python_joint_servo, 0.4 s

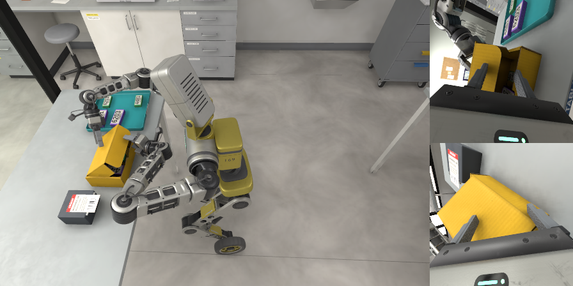R joints 102 39 -90 78 -50 77 13, 508 -97 108, -4 64 -77, 42 -69 -59, 105. L joints 105 21 -96 142 23 -79 17, 360 -69 121, 75 -59 -29, -32 6 -95, 57. Torso joints 269. Base. Camera 63 729 1049, -7 -62 -78, -99 13 -2
right.servo_j([1.789, 0.685, -1.565, 1.367, -0.871, 1.335, 0.225])
right.gripper.move(0.105)
left.servo_j([1.825, 0.369, -1.670, 2.479, 0.406, -1.373, 0.293])
left.gripper.move(0.057)
torso.move(0.269)
base.move(0.000, 0.000, 0.000)

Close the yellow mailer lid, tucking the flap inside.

right.servo_j([1.774, 0.689, -1.569, 1.378, -0.874, 1.325, 0.225])
left.servo_j([1.859, 0.418, -1.547, 2.371, 0.843, -1.214, 0.197])
left.gripper.move(0.056)
